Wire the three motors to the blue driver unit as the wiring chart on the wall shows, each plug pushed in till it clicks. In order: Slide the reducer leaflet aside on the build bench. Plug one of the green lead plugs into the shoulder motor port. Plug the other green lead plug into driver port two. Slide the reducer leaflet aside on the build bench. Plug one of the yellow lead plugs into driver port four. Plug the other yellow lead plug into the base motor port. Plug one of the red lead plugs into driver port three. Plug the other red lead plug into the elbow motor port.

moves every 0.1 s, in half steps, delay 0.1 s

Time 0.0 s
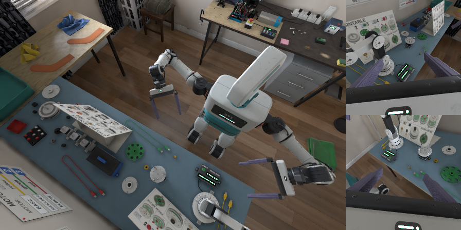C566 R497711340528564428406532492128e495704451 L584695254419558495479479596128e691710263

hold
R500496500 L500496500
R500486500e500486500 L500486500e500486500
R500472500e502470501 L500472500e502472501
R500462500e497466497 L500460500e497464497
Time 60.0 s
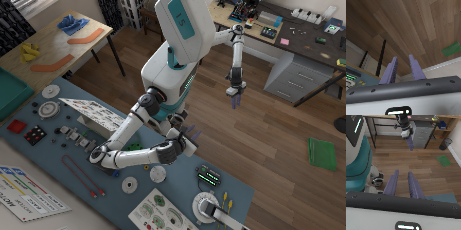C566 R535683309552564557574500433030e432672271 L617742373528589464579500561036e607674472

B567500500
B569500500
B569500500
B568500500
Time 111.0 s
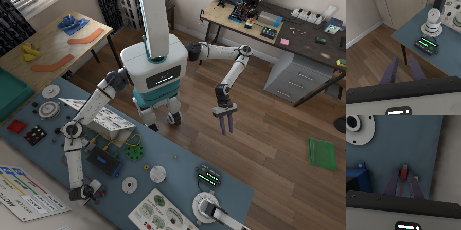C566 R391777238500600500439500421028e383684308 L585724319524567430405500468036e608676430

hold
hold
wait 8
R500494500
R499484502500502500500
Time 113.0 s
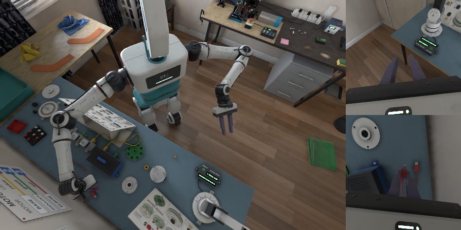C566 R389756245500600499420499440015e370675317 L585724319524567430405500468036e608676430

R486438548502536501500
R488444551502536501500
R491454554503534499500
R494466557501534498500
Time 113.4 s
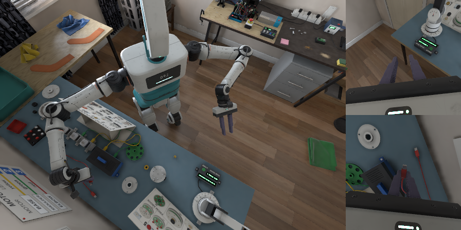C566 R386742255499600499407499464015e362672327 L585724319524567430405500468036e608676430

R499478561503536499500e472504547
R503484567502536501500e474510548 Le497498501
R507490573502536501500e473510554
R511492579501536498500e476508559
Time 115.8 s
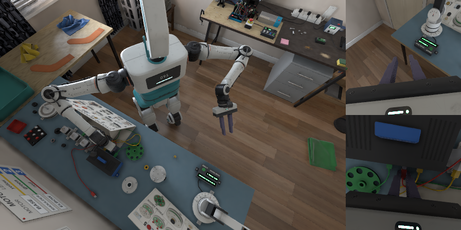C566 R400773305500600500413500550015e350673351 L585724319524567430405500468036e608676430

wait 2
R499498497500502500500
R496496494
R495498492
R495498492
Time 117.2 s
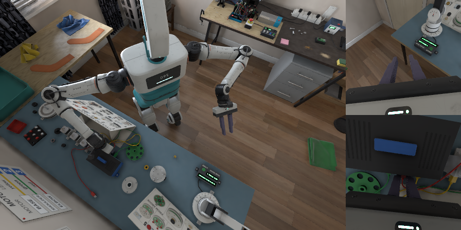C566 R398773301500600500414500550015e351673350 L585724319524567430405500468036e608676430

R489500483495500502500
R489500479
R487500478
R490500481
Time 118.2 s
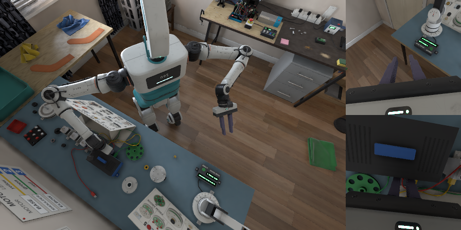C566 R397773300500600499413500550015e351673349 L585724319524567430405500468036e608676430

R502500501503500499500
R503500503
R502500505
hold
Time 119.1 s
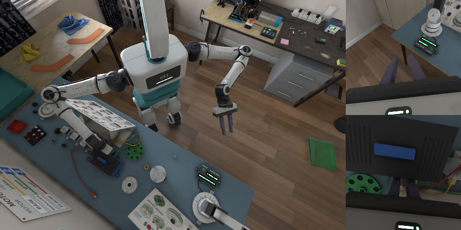C566 R397773300500600500413500550015e351673350 L585724319524567430405500468036e608676430

hold
R500500500
hold
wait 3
R500492500
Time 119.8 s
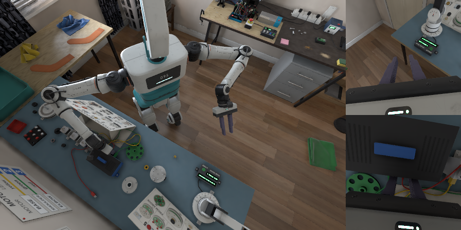C566 R397773300500600500413500550032e351673350 L585724319524567430405500468036e608676430

R501482503
R501466503e495504519
R501452503e494506523
R503440503500498500500e494502521
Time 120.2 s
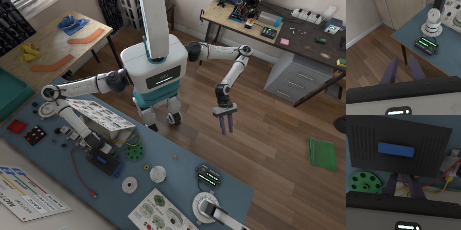C566 R397767300500600500414500550032e350673352 L585724319524567430405500468036e608676430

R502434501499494502500e494504521
R498430495499488502500
R496428488497482501500
R493430478495474502500
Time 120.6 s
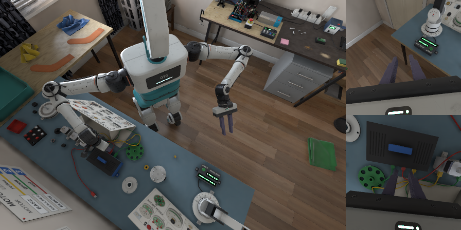C566 R397752300500600498410500544032e349674357 L585724319524567430405500468036e608676430

R491432473495468502504
R489442466495466502500
R487456459495464502500
R484472451497464501500
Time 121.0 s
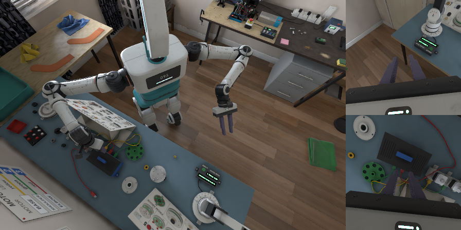C566 R395738293499600494402501521032e349674357 L585724319524567430405500468036e608676430

R481484448500464500500e509504469
R480492446500464500500e511506466
R480494444499464502500
R480496444497464501500
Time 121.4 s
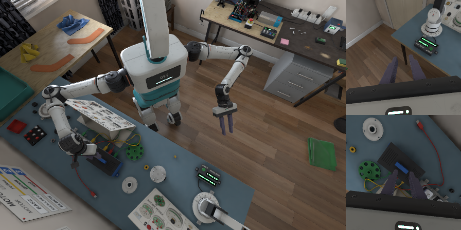C566 R391735282501600494400501494036e351675350 L585723319524567430405500468036e608676430

R480496446498464499500
R480498444500464500500
R483502442499464502500
R487510442499464504500
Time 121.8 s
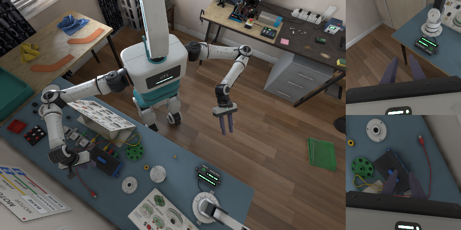C566 R387734269503600494406501467036e353673343 L585724319524567430405500468036e608676430

R489520443498464506500
R490530441500464506500
R493536440499464508500
R495538438499466508500
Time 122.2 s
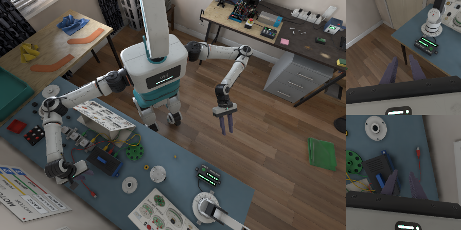C566 R384739257501600495418498442036e358672332 L585724319524567430405500468036e608676430

R495538438499466508500
R493542444498470506500
R491546450498476506500
R488552457499484504500
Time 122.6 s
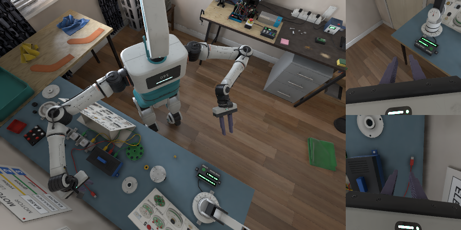C566 R383749244497600495435495425036e367673321 L585724319524567430405500468036e608676430

R488556464499490502500
R485554471
R487546478497500501500
R491534484
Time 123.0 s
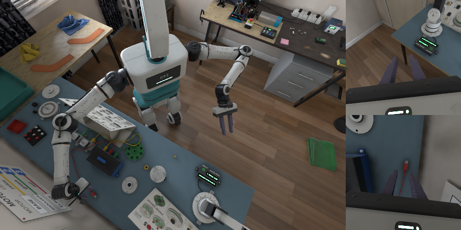C566 R380760237496600495440494420036e374676313 L585724319524567430405500468036e608676430

R495520490
R500508496
R500502500
hold
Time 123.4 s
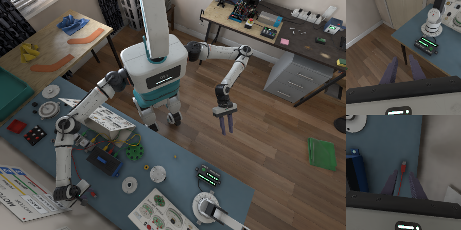C566 R379764235496600495440493421036e377678311 L585724319524567430405500468036e608676430

hold
hold
R500504500500500500489
R501512498
R501522498500502500500
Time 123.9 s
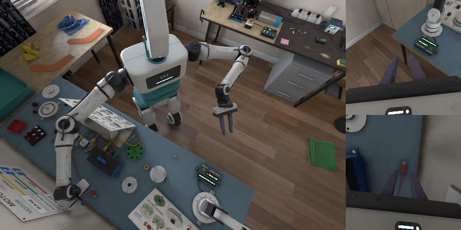C566 R379765235496600494440493421036e377678311 L585724319524567430405500468036e608676430

R501528498
R501530498500502500500
R501528498
R500524500
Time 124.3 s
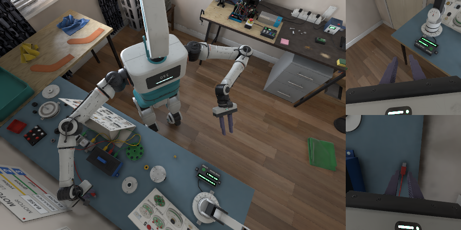C566 R379771234496600495438493422025e379681310 L585724319524567430405500468036e608676430

R500522500
R498520499
R498518499
R501512498
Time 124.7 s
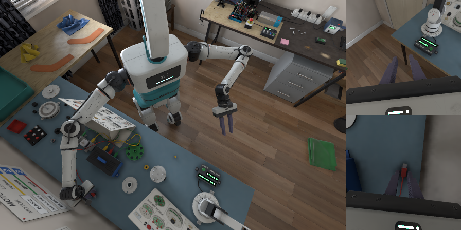C566 R379776234496600495438493422025e381683309 L585724319524567430405500468036e608676430

R501508498
R500506500
hold
hold
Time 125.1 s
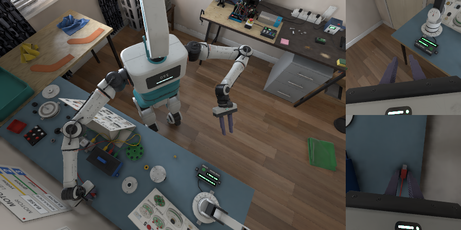C566 R379777234496600495438493421025e382684308 L585724319524567430405500468036e608676430

R498498499500502500475
hold
R500500500500500500500
hold
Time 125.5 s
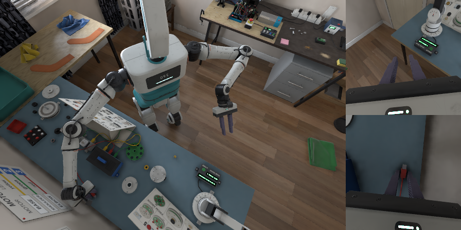C566 R379777234496600495438493422023e382684308 L585724319524567430405500468036e608676430

hold
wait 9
R501494503
R500486504
R504472508500502500500
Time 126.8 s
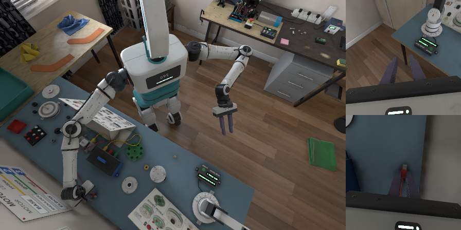C566 R379777234496600495438493422015e381684309 L585724319524567430405500468036e608676430

R504458512500504500500
R506444517501510498500
R507438522501516496500
R507436526501524496500
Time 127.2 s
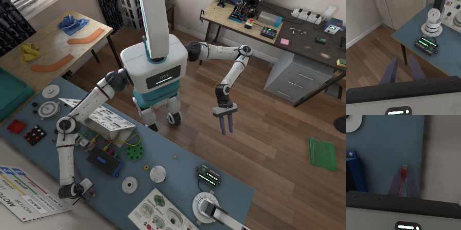C566 R380768237496600494435493424015e376679312 L585724319524567430405500468036e608676430

R510438531501528496500
R509440533501530496500
R509444533501530496500
R510446536501530496500
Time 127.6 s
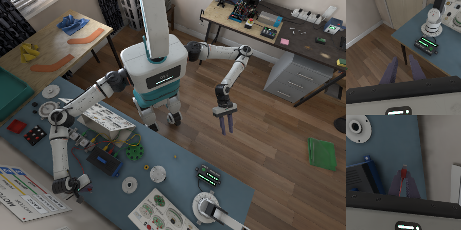C566 R382754243497600495421495439015e368675319 L585724319524567430405500468036e608676430

R511446538500530496500
R511448540499530497500
R512452543501530498500
R514454544501530496500
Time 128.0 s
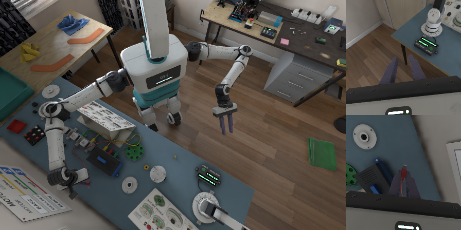C566 R384742252498600494409496459015e362673327 L585724319524567430405500468036e608676430

R513456545500530496500
R514458548500530496500
R513460550500530496500e482506532
R513466545501526498500e484508526
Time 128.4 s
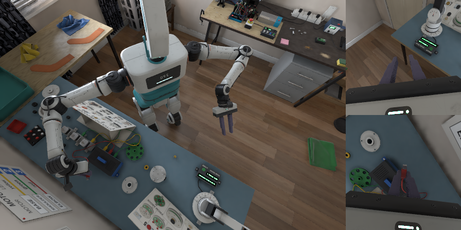C566 R387732262499600494402498481015e357672334 L585724319524567430405500468036e608676430

R511472540501522498500e490508522 Le498502499
R509480529501516498500 L501498498498500499500
R504488517501510498500
R502496507
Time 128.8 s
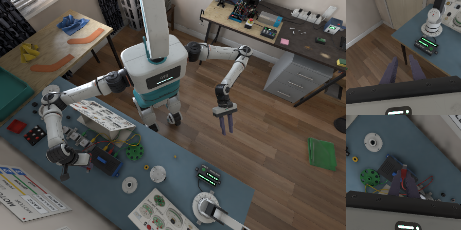C566 R389726270500600493400500498015e354673340 L585723319524567430405500468036e608677430

hold
hold
R500500500 B500500499
B500500492
B500500478
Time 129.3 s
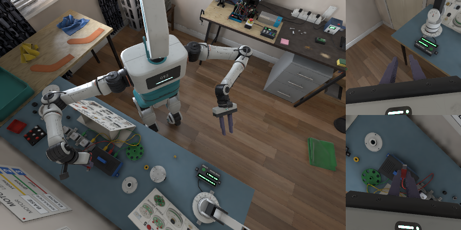C566 R389725271500600493400500500015e354673340 L585724319524567430405500468036e608677430

B500500463
R497500501 L496500499 B500500450
B500500439
R497500501 B500500433
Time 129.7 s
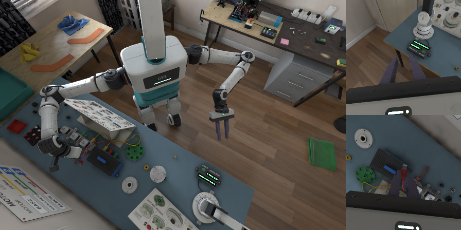C566 R375725281499600493400500510015e347673353 L575724307516567427403500478036e609677416

R497500501500502500500 B500500430
B500500432
B500500436
B500500445
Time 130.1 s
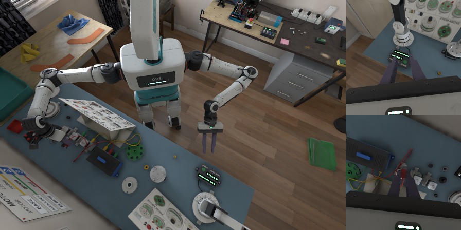C566 R350725304498600493405500531015e338673381 L550724288501567426400500498036e607677387

B500500456
R503500499 B500500470
B500500486
R503500497502498501500 L504500501
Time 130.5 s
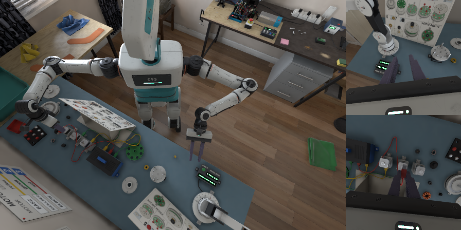C566 R336725322497600494410500544015e335673400 L532724279491567426401500512036e602677368

hold
hold
hold
R497506509
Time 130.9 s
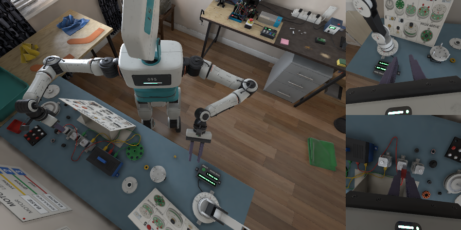C566 R336725322497600494410500544015e335673399 L532724279490567426401500513036e603677368

R495514519503502499500
R489526534503504499500
R484538548503504497500
R480550559503504497500
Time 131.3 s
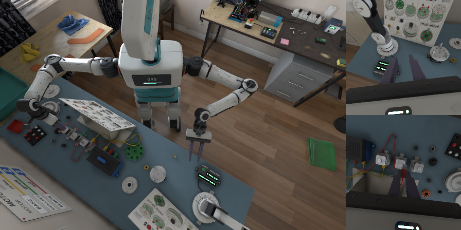C566 R335729326497600496411500545015e335674403 L532724279490567426401500513036e603677368

R477558562505506498500
R477562557505506498500
R479564550503504497500e511504538
R482566538e509506529
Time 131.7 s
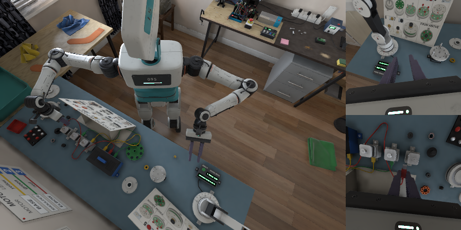C566 R330741339500600499413500549015e337673415 L532724279490567426401500513036e603677368

R485566529502502501500e504504517 Le498502499
R491564518
R494562511
R495560507
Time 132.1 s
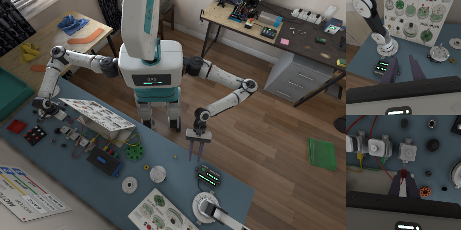C566 R327755346500600500413500550015e338674418 L532723279490567426401500513036e602677368

R499554504
R501546503
R502540501
R500530500e500506496
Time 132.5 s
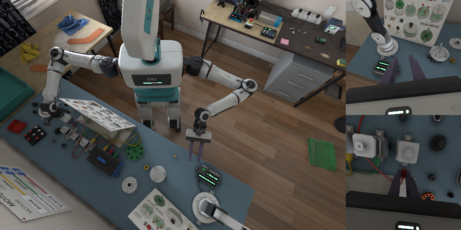C566 R327768347500600500413500550015e337674416 L532724279490567426401500513036e602677368

R500520500
R500510500
R500506500
R500502500
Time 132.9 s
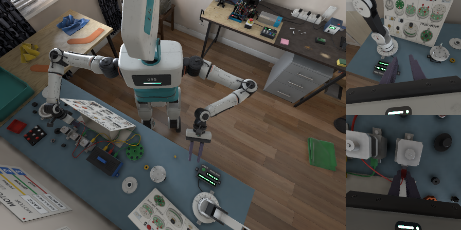C566 R327772347500600500413500550015e337675415 L532724279490567426401500513036e602678368

hold
hold
R498500499
R497500497501500503500
R496500492
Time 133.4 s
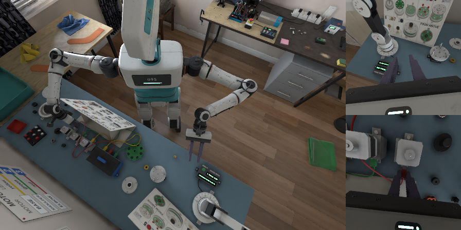C566 R327773347500600500413500550015e337674414 L532724279490567426401500513036e602678368

R495500490
R495500490
R495498490
R493498491499500502500
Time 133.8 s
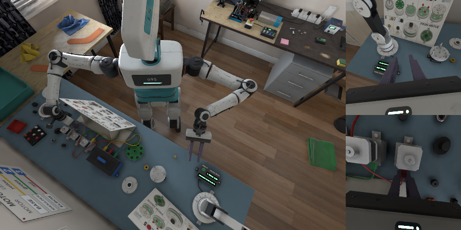C566 R326773345499600501413499550015e336674412 L532724279490567426401500513036e602678368

R493500491
R493500489497500503500
R492500486495500502500
R491500484
